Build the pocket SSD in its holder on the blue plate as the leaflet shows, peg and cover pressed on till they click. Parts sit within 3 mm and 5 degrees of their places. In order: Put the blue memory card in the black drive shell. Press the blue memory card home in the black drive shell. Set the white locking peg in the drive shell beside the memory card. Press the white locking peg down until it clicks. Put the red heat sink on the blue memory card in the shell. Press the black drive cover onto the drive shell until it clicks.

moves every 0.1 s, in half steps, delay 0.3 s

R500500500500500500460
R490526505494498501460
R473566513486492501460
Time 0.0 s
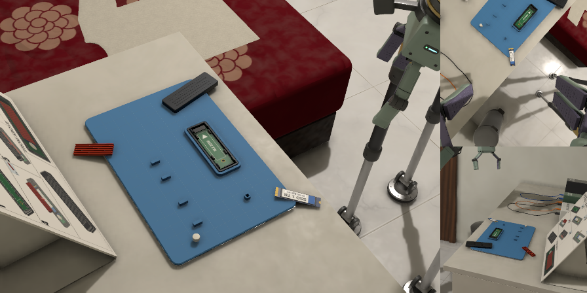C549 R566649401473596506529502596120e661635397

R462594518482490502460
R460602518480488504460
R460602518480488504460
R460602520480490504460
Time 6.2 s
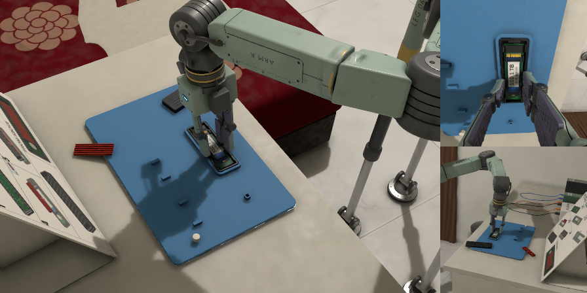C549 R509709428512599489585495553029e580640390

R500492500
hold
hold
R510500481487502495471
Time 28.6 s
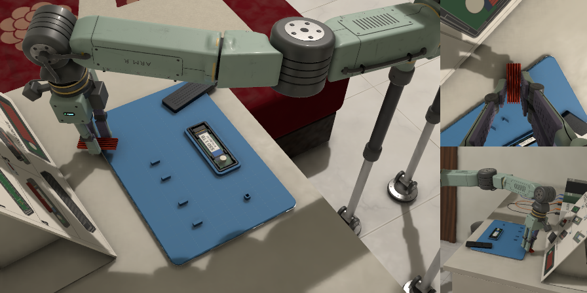C549 R458707427513599508513491599021e541652420

R620498509499572510500e606498420
R616502510499568508500
R606504509499558506500
R595508508498544504500
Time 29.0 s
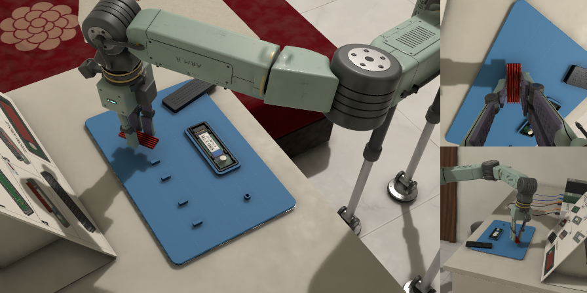C549 R478704429506600504551494586021e560648400

R581510505498528502500
R553510504500514500500
R522506502
R504502502
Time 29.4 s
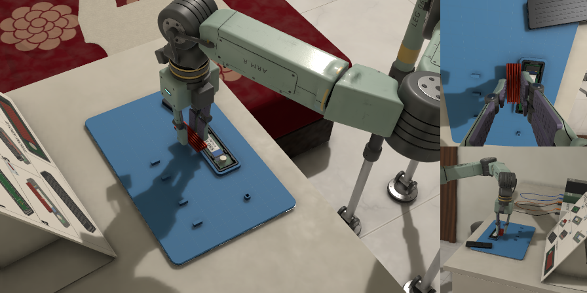C549 R501705431500600500581500558021e580648388

hold
hold
R500504500
R498510500500502500500
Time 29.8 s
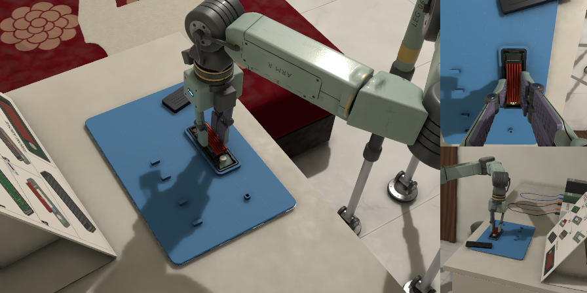C549 R508706431500600500585500553021e585649385

R498512500
R500510500
R500510498
R500510498
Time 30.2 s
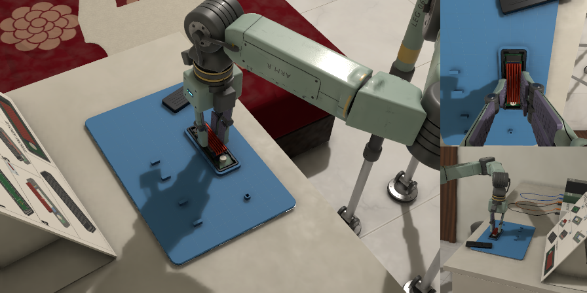C549 R507707431500600500585500553021e585649385

R500508500
R500504500
hold
hold
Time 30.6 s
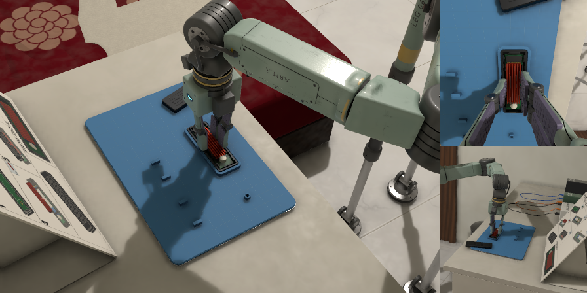C549 R507709431500600500585500552021e585650385

R500502500500500500530
hold
hold
hold
hold
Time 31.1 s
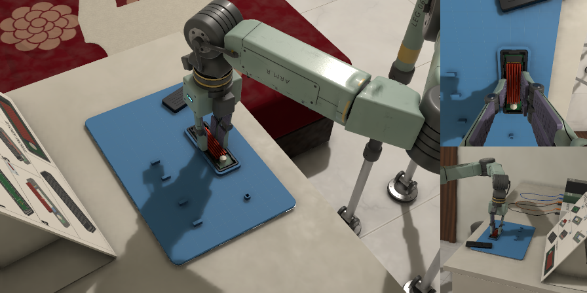C549 R507709431500600501585500552023e585651385

hold
R500496500
R498484504498506502500
R499472512499514506500
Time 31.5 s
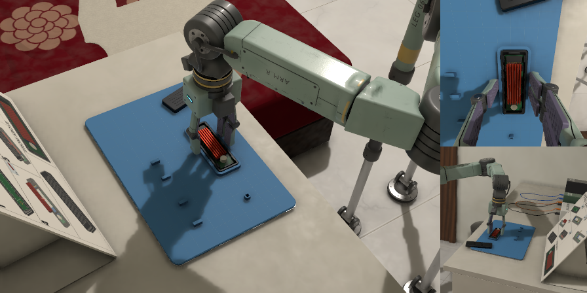C549 R507710431500600500585500552052e585651385

R499472524497528512500
R496478535496540519500
R495486543495552525500
R495492549493558527500
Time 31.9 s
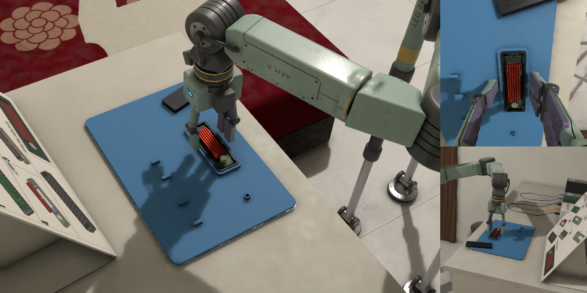C549 R507707432498600500588502548052e585649385

R495494551487560528500
R493492551485558528500
R495492551481558528500
R495494551479558526500
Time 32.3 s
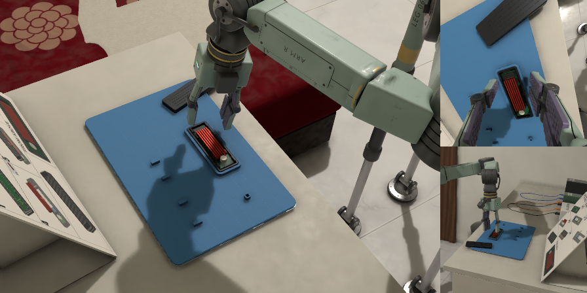C549 R506703441482598499597518515052e588650384

R495494551475556527500
R493492551473554527500
R495492549471552527500e488494505
R497492545473546525500
